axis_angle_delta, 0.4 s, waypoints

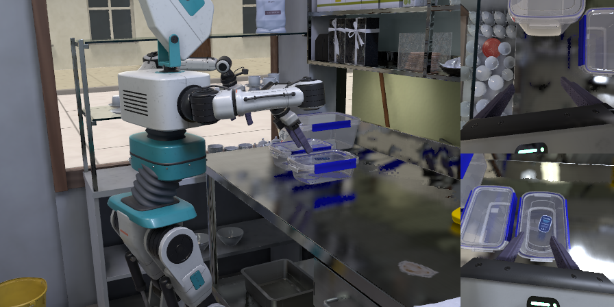R 530 -170 126, 53 -12 -84, -33 -94 -7, 70. L 563 251 169, 31 -2 -95, -8 -100 -1, 125. Camera -808 -1502 592, 58 78 -25, 80 -60 -3

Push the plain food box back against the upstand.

right position: -2.3 8.5 0.4; rotation: -0.56 -0.70 -0.44 12.1
left position: -8.8 3.1 0.9; rotation: -0.01 0.80 0.60 9.6
